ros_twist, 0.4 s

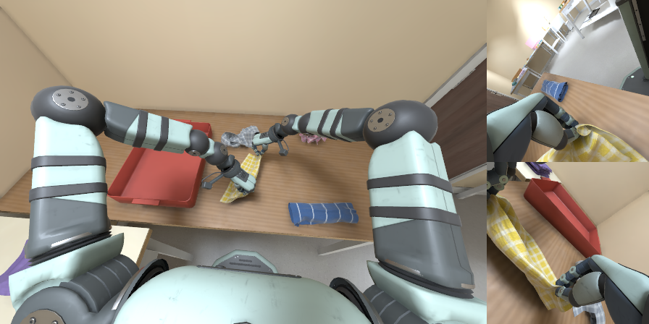R 564 -22 85, 0 0 -100, 23 97 0, 0, tips 12 31 105, 20 40 105, 7 42 105, -8 36 47. L 373 23 86, 0 0 -100, 27 96 0, 0, tips 11 -27 104, 16 -38 104, 4 -37 104, -9 -36 47. Base. Head 5 55. Camera 127 7 638, 57 5 -82, 9 -100 0

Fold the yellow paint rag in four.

right_twist: {linear: {x: 0.010, y: 0.076, z: 0.067}, angular: {x: 0.00, y: -0.01, z: 0.18}}
right_gripper: {position: 0.000}
right_thumb: {thumb_x: 0.000, thumb_y: 0.000, thumb_z: 0.000}
right_index: {index_x: 0.000, index_y: 0.000, index_z: 0.000}
right_middle: {middle_x: 0.000, middle_y: 0.000, middle_z: 0.000}
right_ring: {ring_x: 0.000, ring_y: 0.000, ring_z: 0.000}
left_twist: {linear: {x: -0.004, y: 0.034, z: 0.065}, angular: {x: -0.01, y: 0.02, z: 0.18}}
left_gripper: {position: 0.000}
left_thumb: {thumb_x: 0.000, thumb_y: 0.000, thumb_z: 0.000}
left_index: {index_x: 0.000, index_y: 0.000, index_z: 0.000}
left_middle: {middle_x: 0.000, middle_y: 0.000, middle_z: 0.000}
left_ring: {ring_x: 0.000, ring_y: 0.000, ring_z: 0.000}
cmd_vel: {linear: {x: 0.000, y: 0.000}, angular: {z: 0.000}}
head: {pan: 0.00, tilt: 0.00}
